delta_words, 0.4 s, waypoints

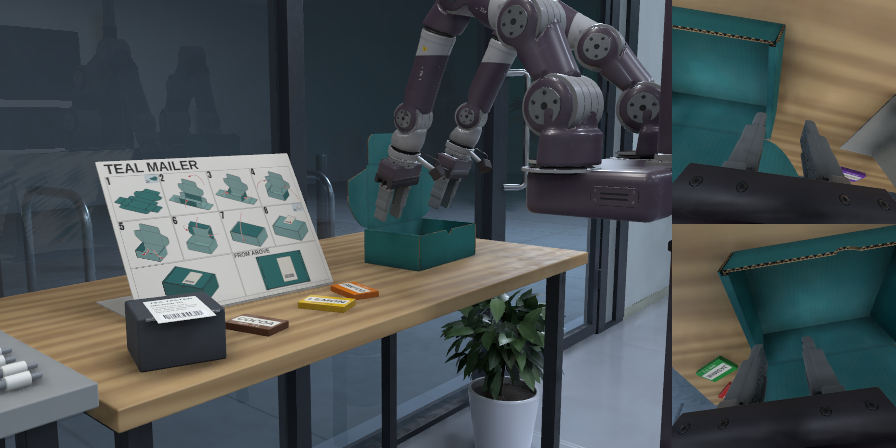R 255 190 1644, -30 94 17, -62 -5 -78, 41. L 115 193 1479, -21 94 27, -71 4 -71, 41. Base. Camera 1102, 0 14 99, 100 1 0

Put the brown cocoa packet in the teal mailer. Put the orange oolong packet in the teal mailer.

R left 9 down 9 near 38 tipnear 10 cw 4 tipright 18 L left 17 down 15 near 50 tipnear 16 ccw 2 tipright 13 B500500500
